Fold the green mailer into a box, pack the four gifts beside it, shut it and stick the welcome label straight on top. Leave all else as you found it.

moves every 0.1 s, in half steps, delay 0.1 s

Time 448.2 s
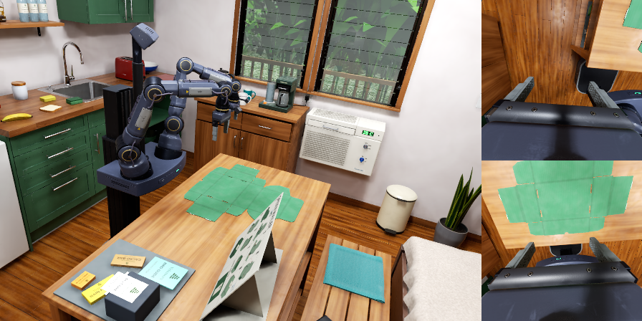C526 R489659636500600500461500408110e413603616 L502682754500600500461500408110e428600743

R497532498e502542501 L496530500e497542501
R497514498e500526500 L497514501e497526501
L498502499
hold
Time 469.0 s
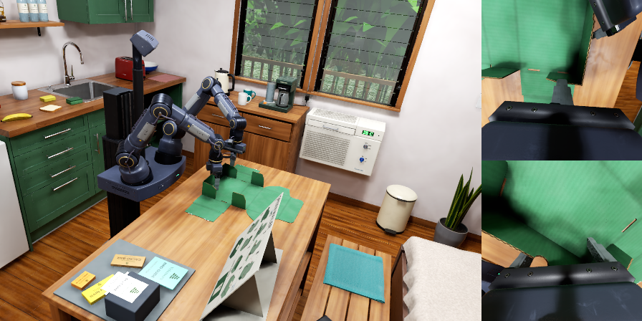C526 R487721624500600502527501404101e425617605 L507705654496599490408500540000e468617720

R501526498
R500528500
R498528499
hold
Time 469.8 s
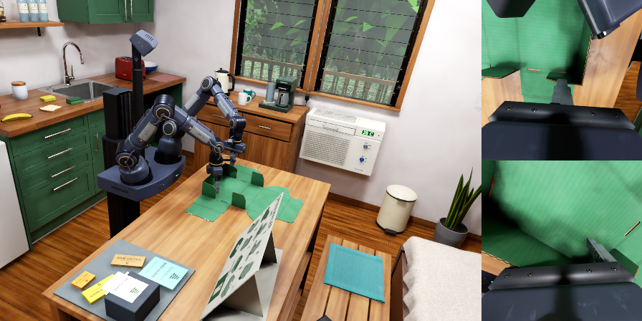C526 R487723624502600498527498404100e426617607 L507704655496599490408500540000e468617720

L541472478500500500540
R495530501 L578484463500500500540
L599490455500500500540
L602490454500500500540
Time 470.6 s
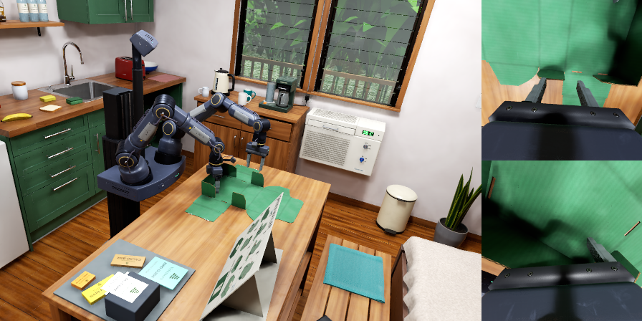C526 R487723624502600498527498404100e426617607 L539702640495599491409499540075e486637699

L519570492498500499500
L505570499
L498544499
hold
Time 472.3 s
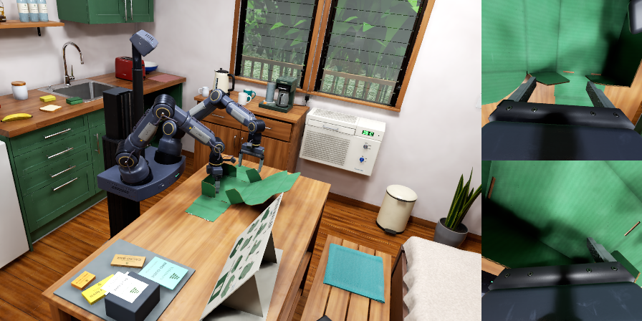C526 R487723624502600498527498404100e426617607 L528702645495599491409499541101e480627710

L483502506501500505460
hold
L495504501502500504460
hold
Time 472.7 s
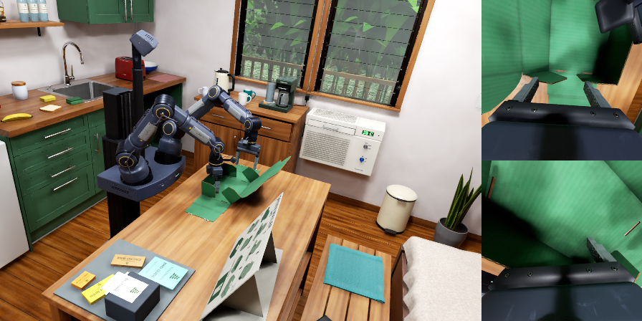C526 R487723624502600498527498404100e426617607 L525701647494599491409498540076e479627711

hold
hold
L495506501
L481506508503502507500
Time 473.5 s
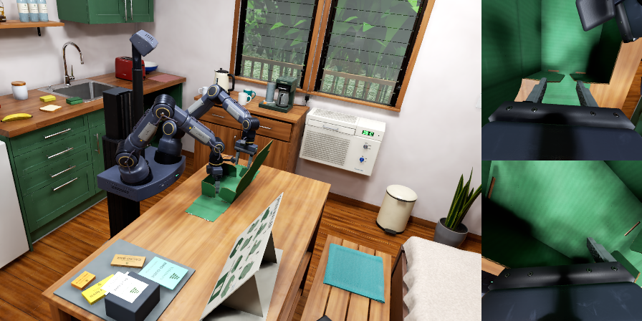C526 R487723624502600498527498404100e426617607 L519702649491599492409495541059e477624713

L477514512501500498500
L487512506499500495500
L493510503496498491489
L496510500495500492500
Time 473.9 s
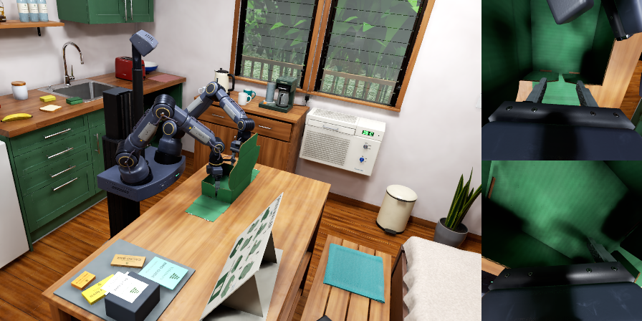C526 R487723624502600498527498404100e426617607 L516704651494599491409498541058e474622716

L496512500497500493500
hold
hold
hold
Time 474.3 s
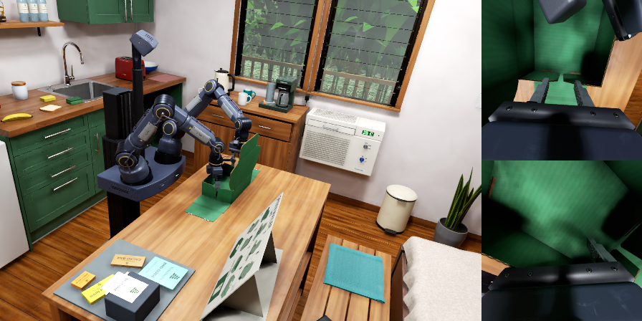C526 R487723624502600498527498404100e426617607 L515705651499599489409503540048e473621717

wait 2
R491486504 L500516500
R489444503 L500524500
R494408499507500497500 L500524500
R495402490504502493460
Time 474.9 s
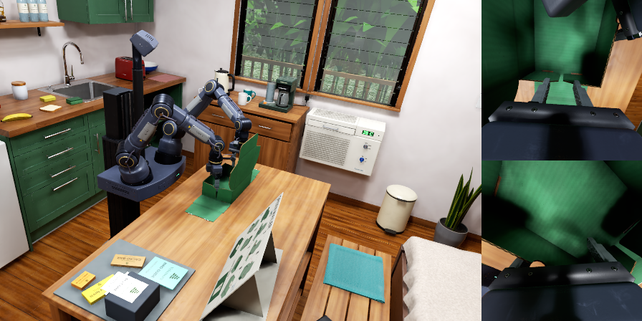C526 R486716624501600500527500404101e420614605 L516705651499599489409504540046e473621717

R494414471503506495500
R491434448501508498500
R487460425500514500500
R482478410500518500500
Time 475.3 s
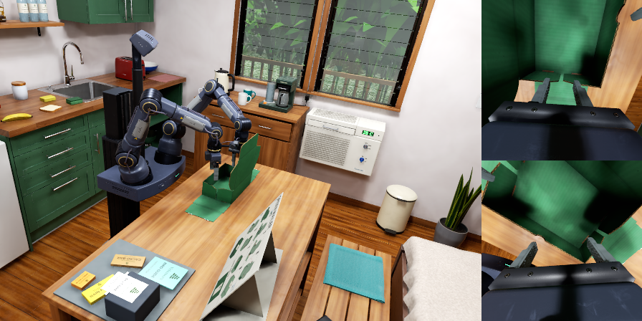C526 R485699616504600502523501403088e410610601 L516705651499599489409504540046e473621717

R477492398502524501500
R477500395502526501500
R479504399500526500500
R478506401500524500500
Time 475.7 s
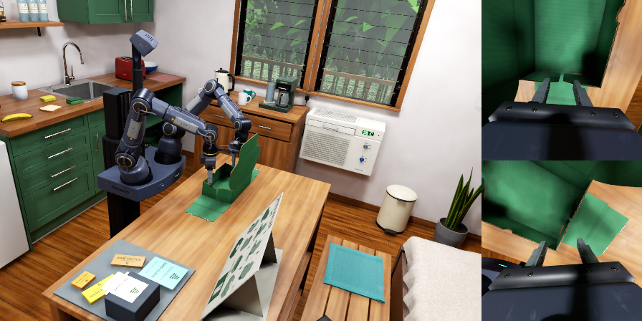C526 R480698595504600502505502400061e405610595 L516705651499599489409504540046e473621717

R477514402500522500500
R476520399498522499500
R474528403497520501500
R472536406497518501500
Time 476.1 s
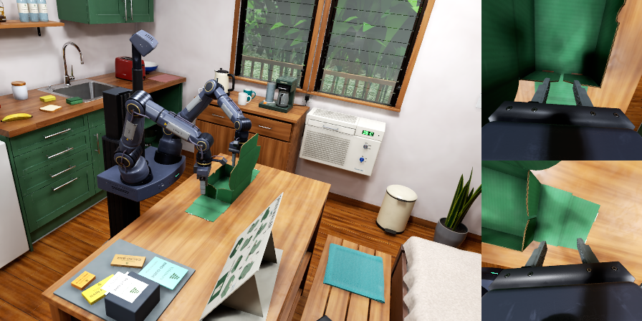C526 R476701574505600501489502401061e404612590 L516705651499599489409504540046e473621717

R472540406497518501500
R475540410496518500500
R477544418497520498500
R483546436498522499500
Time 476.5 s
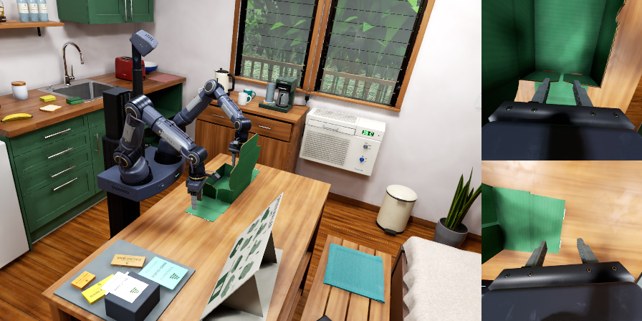C526 R470710554505600499476500403061e406615585 L516705651499599489409504540046e473621717

R487552460500524500500
R494552483500524500500
R500540500500516500500
R504524509
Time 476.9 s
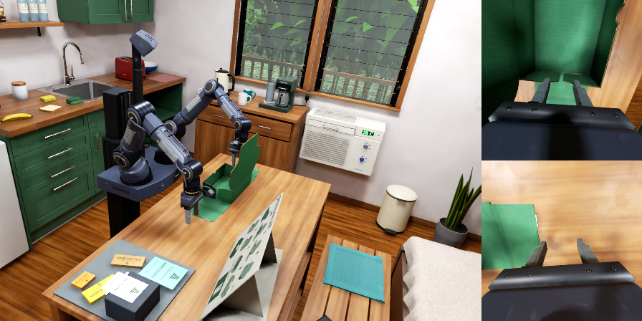C526 R468720547504600498460500408061e410619582 L516705651499599489409504541046e473621717

R506512513
R508506514
R507502516
R506500517
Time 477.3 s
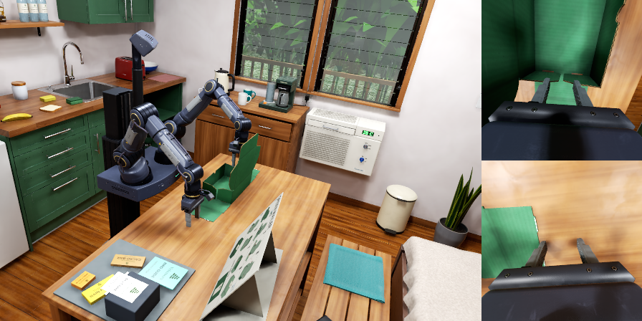C526 R470723549505600498459500409061e412619582 L516705651499599489409504541046e473621717

R503500514
hold
hold
R503496511504500498500 L498522503
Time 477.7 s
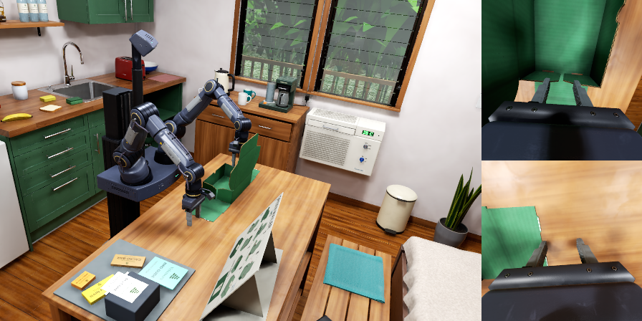C526 R470723550504600497459499409059e412619583 L516705651499599489409504541046e473621717

R503490511509500496500 L497522505
R506482513519498492500
R509476517526498488500
R510476522530498485500
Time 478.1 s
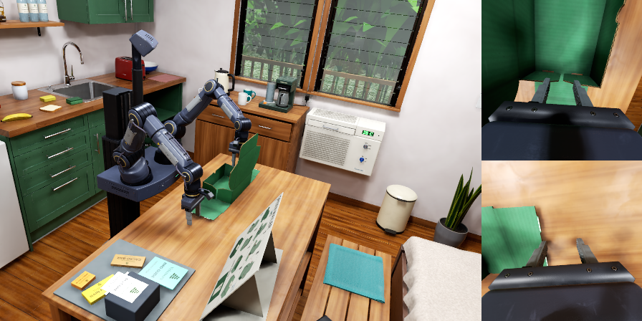C526 R470720550509599507459510409058e409619580 L516705651500599489409504541046e473621717

R511478528531498484500
R514482534533498485500
R517486541533498485500
R520490545532498486500
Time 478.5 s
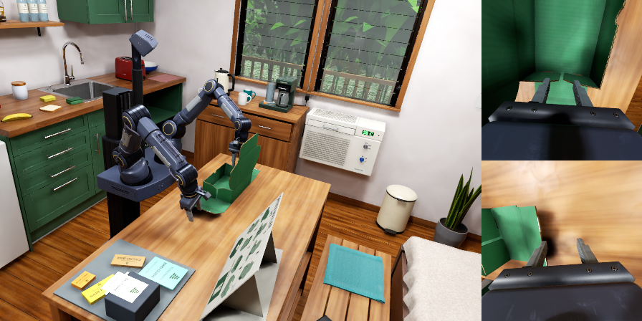C526 R472716554519594528462534414059e405621575 L516705651500599489409504540046e473620717

R520492545529498487500
R520494545525498489500
R519496546521498492500
R518488544519498492500
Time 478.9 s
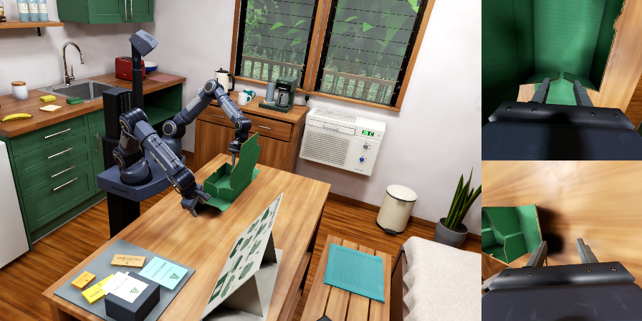C526 R475713561526585545466552422060e403623572 L515705651499599489409503541047e473621717

R516480540517498494500
R516472543515500495500 L498522503
R519464546515500495500
R522464553509500496500
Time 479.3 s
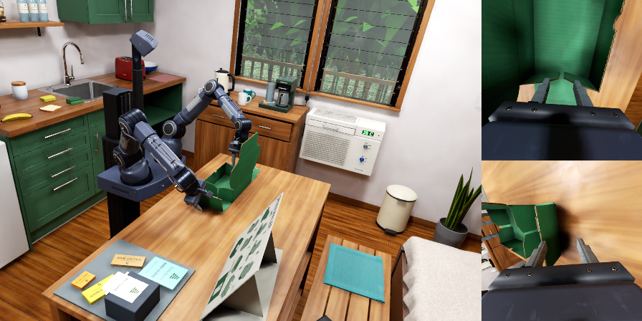C526 R479707569530578555469563429060e403623572 L515705651498599489409503541047e473621717

R524470557
R527476560
R527486560
R527494560
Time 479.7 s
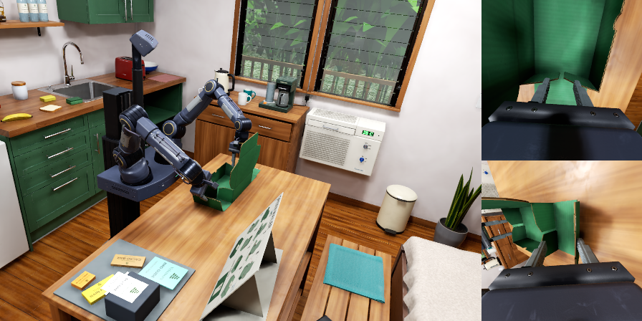C526 R484702581530577557469564429061e403620575 L515705651498599489409503541047e473621717

R524500557
R526504558
R524508557 L498522503502500501505
R524510557495500501500 L498516503
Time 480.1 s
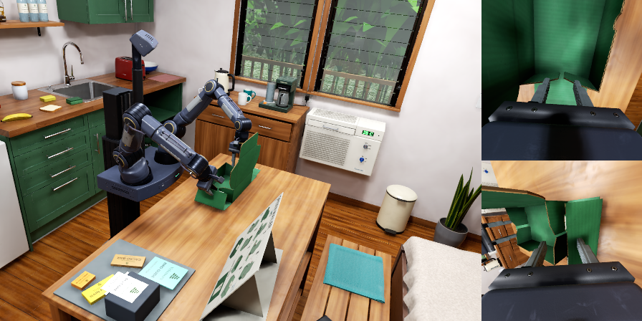C526 R489703592530577556469564429061e406620578 L515705651498599489409503541047e473621717

R522512553485500505495 L498512503
R515514537475500511500
R506516517468500514490 L498512503
R501518505466502514500
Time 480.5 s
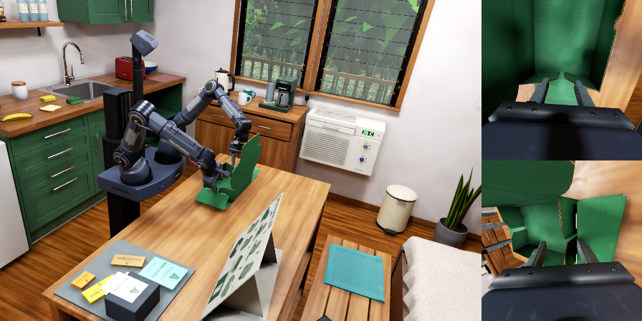C526 R492706600524587543466550420055e410617585 L516705651498599489409503540051e473621717

R500520500465502516490
R497522498465502516500
R496524495466502514495
R499524495463502508500
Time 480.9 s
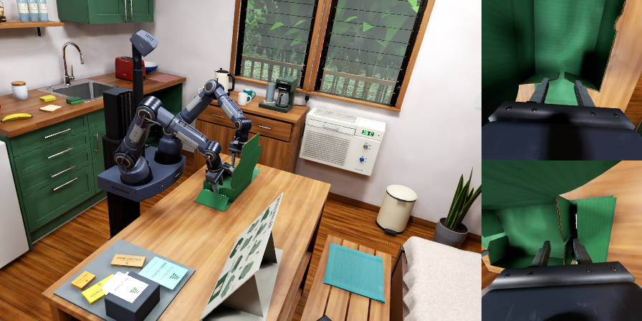C526 R492711600515597520460524411040e416615594 L516705651498599489409503540051e473621717

R501526491462502501496e520490556
R502524492463504492500e513488557
R504522493466504487500
R506516494473502479500
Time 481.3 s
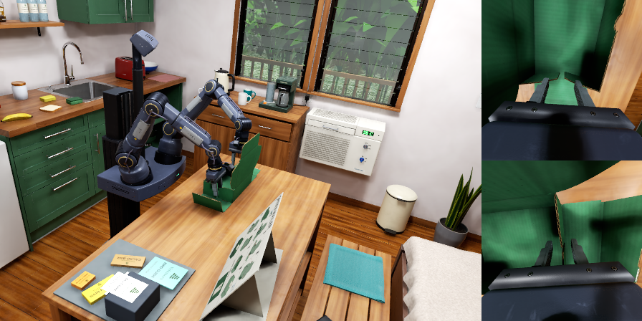C526 R493716598519598494459502409036e418613605 L516705651498599489409503540051e473621717

R507514492480500472500
R506508494485500470500
R505502496489500475471
R500498496493500484500
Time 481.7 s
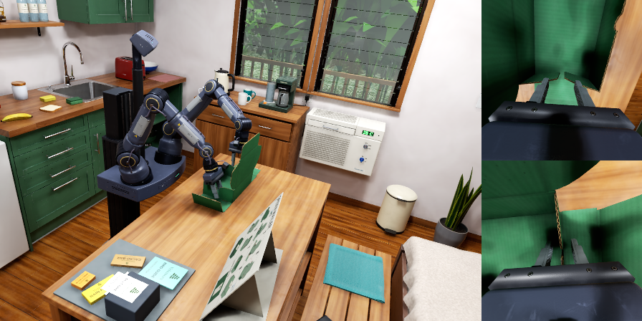C526 R495718597538591483459500409036e416610612 L516705651498599489409503540051e473621717

R496498491
R496500488
R493500489
hold
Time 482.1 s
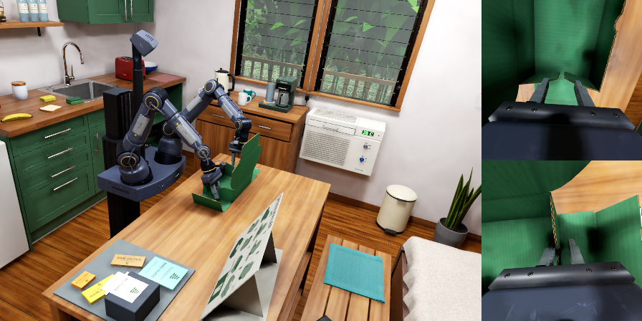C526 R494718595540590482459500409012e415610612 L516705651498599489409503540051e473621717

hold
hold
R500458500500500500540
R499416497500500500540
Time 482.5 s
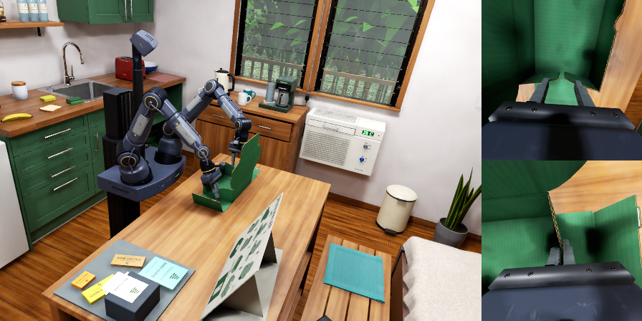C526 R494716594539590482459500409007e414609611 L516705651499599489409503540051e473620717

R495402490502500501540 L499514506
R484422476506498506540 L503516511502500501497
R473452451511498513530 L504514516
R461480430515498518500 L504516516
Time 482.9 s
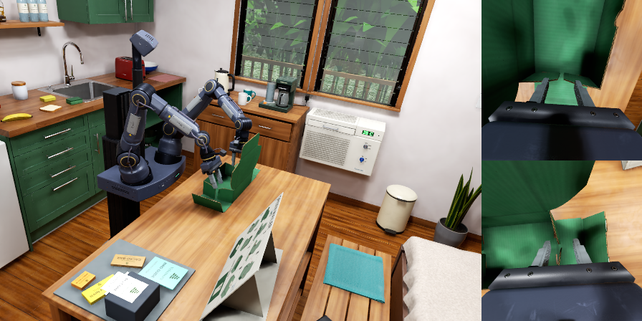C526 R491699589536592485459501409058e402606604 L516704652498599489409503540051e473621718

R454496417518498520500 L503520511
R450498412519498523500 L499522506
R450500409519498523500
R449502414517498522500
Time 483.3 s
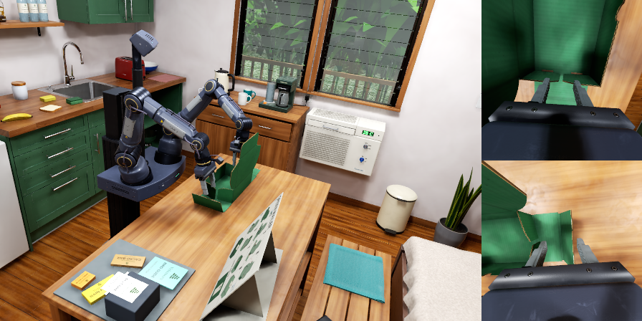C526 R481698570520598498460507409060e401609595 L517705653498599489409503540046e473621719

R459516429511498521500
R469534446505500519500
R485564475495500516500
R495578497487500511500
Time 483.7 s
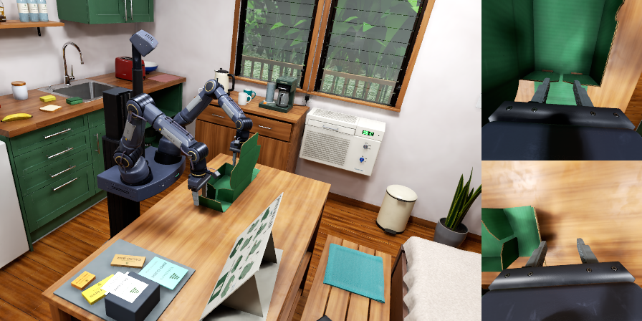C526 R475706558507600503460506409060e408613590 L517705653498599489409503540046e473621719

R500558504
R500522504
hold
hold
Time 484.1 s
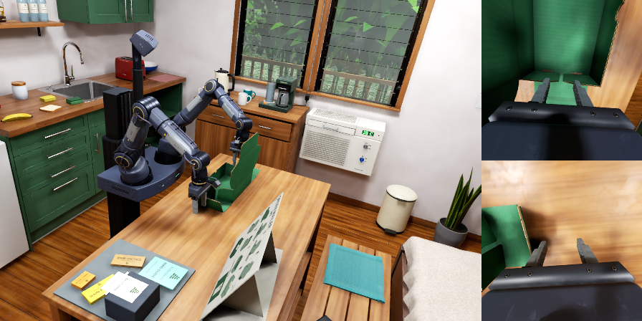C526 R474713559505600498460500409060e411615590 L517705653498599489409503540046e473621719

hold
hold
R502498501
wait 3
R507522511 L498524503
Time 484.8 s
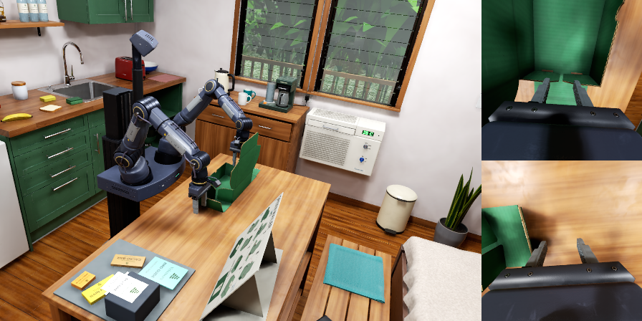C526 R475713559505600498460500409060e411615590 L517705653498599489409503540046e473621719

R514542523 L498528503
R516544531499500502500
R515534533
R514520532498500499500
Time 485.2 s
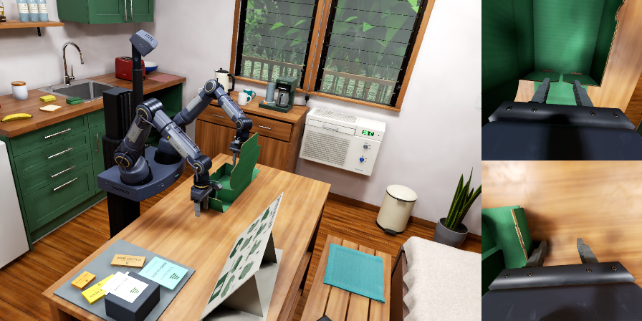C526 R478721564504600498459500409060e417617591 L517705653498599489409503540046e473621718

R512512531
R509504524
R508500519
R505496515504500498500
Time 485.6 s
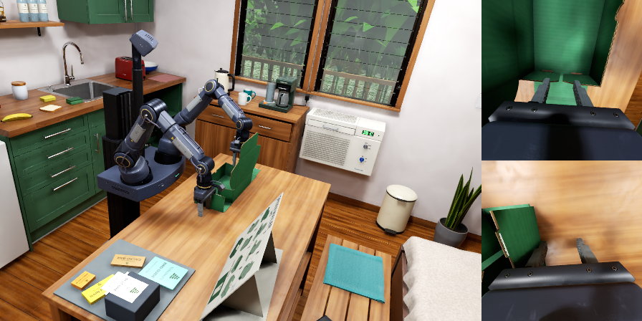C526 R480723568505600497459499409058e419617593 L517705653498599489409502540046e473621718

R505490515509500496500
R506480517519500492500
R508474521525498489500
R511472525532498486500 L499530502
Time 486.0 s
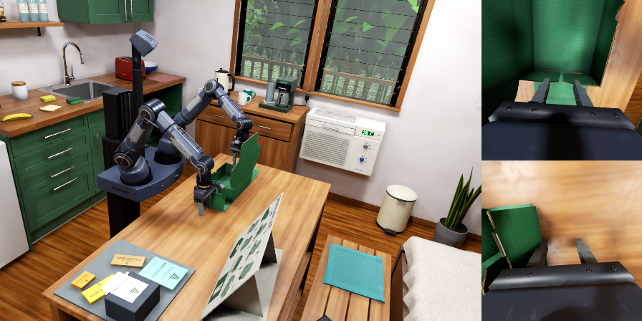C526 R480721569508600505459507409057e415617589 L516705653498599490409502541046e473621718

R514472532535498484500
R517472541539498481500
R520474545538498483500
R523470551526498488500
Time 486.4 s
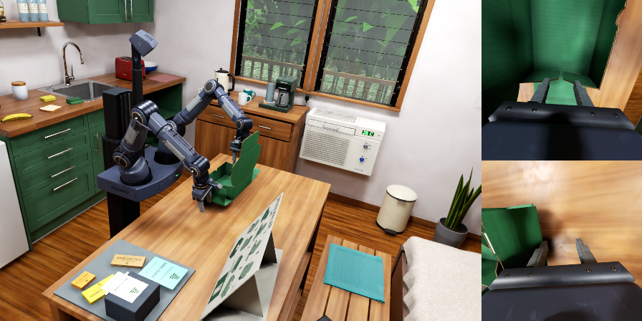C526 R481716572518595527461532413056e410618582 L516705654497599490409501541049e473621718

R524468554
R521472550504498498500
R517484545
R503504514
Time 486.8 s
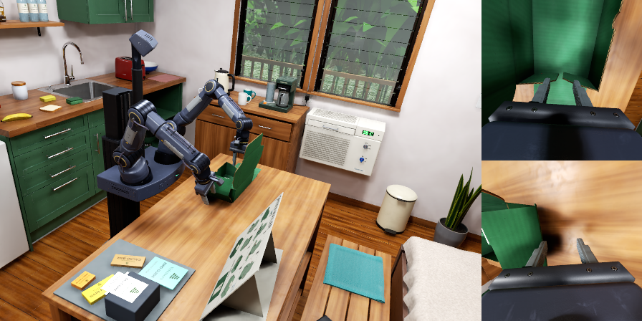C526 R485709581522591535464541416059e409617584 L516705653498599489409503541045e473621718

R489522479
R479540462
R480544463
R481534465502498501500
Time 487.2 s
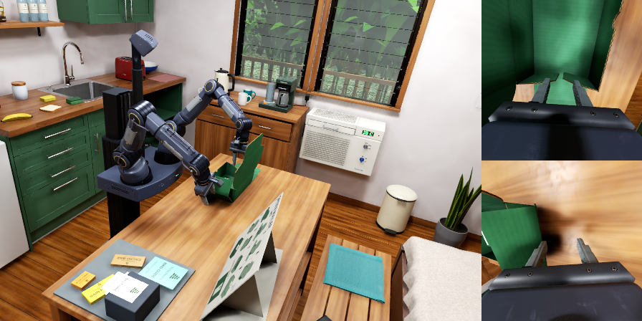C526 R483713576522591536464541416059e410619581 L516705653498599489409503541045e473621719

R484516469507498497500
R492488481517500491500
R500468500528500489500
R504458509531498488500
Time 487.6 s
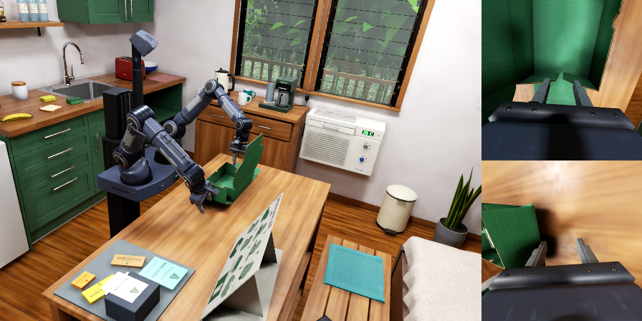C526 R481715571524587544466550420060e408622576 L516705653498599489409503541045e473621719

R506460513526498488500
R504474509516500493500
R501490505507500497500
hold
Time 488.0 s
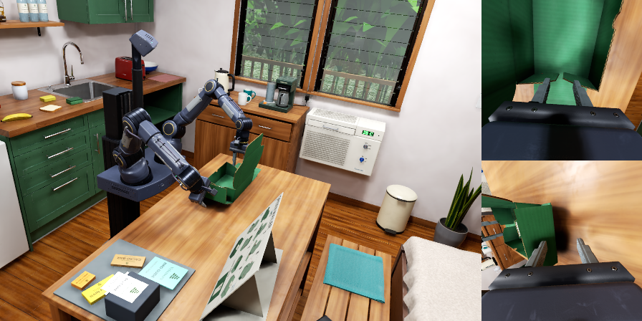C526 R482708573529577557470564429060e406623573 L516705653498599489409503541045e473621719

hold
hold
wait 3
R499502502
hold
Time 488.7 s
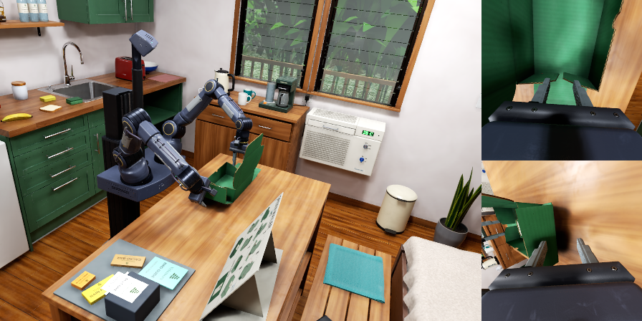C526 R481708573530577557470564429060e406623573 L516705653498599489409503541045e473621718

R502500501
hold
R502504508 L500528507
R508512519 L503526511
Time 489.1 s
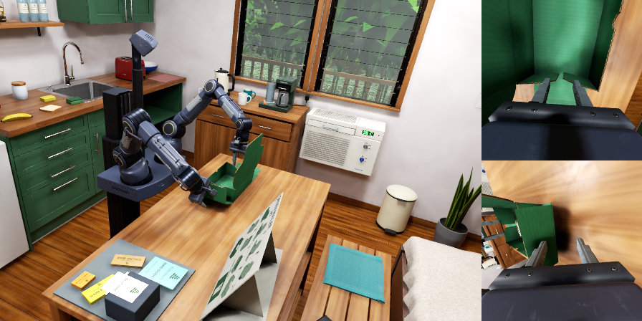C526 R482709573530577557470564429060e406623573 L516705653498599489409503541045e473621719

R513514529 L503526514
R519506539 L506524517
R519494546 L504524516
R523486551
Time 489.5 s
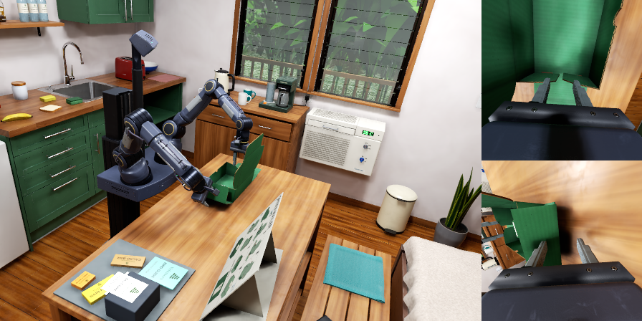C526 R485710581530577557470564429060e408623574 L517705655498599489409503541045e473621720

R524482554
R524482557
R525484559
R526484562
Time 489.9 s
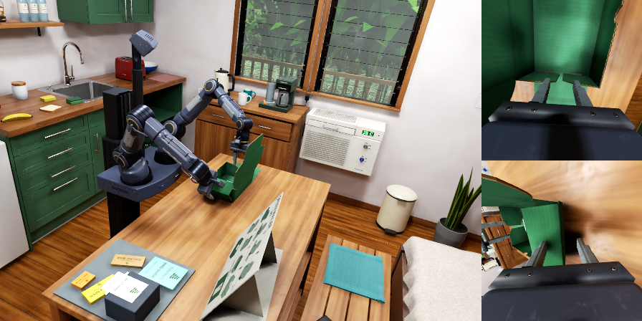C526 R490707592530577557470564429060e409621578 L517705655499599489409503540045e473620720

R525486559496500502500 L499520506502500501507
R523492556490500505500 L499516506
R518502544481500508496 L499514506
R511512528472500511500
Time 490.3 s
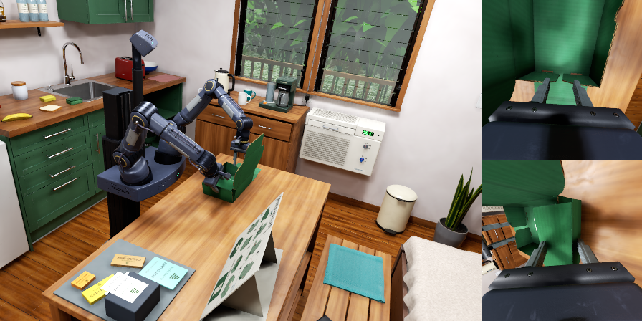C526 R495705603527582551468558425060e412618584 L517705655499599489409503540049e472620720

R504518512466502514491 L498516503
R501520503466502514500e525486555
R498522499466502514494e528490554
R498526496465500516500e530496551
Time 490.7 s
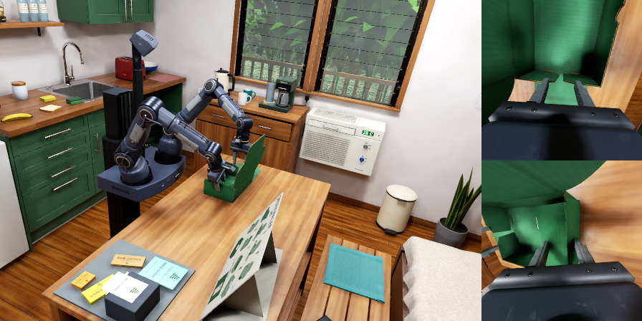C526 R495709604518594529463534414046e417615595 L517704655499599489409504540051e472620720

R499526497463502511490
R500528496463504503494
R504530498463502496497
R506532494464502490500
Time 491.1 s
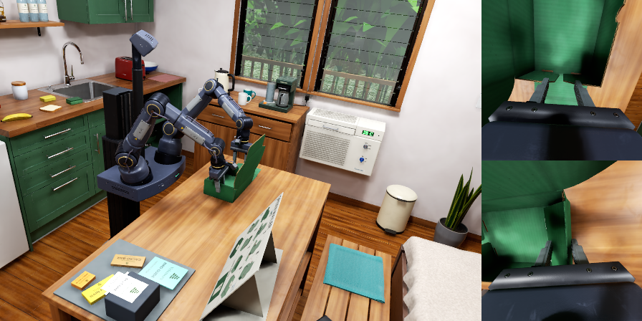C526 R496713603515599502460508409038e421614606 L517704655499599489409503540050e472620720

R505530491471502482500
R505524491479502473500
R508524491485500470500
R508518491488500474500
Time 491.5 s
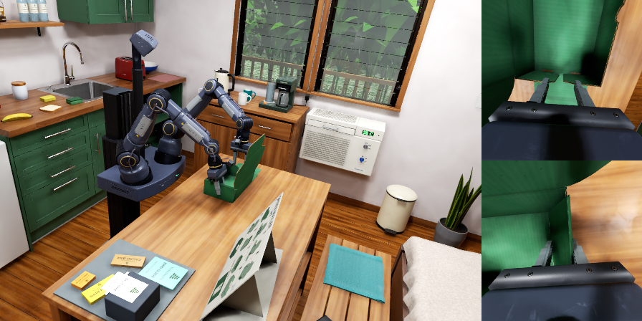C526 R497717602532594486460500408036e419611615 L517704655499599489409503540050e473620720

R505512491491500480490
R501508487495500490472
R499506486
R498504485
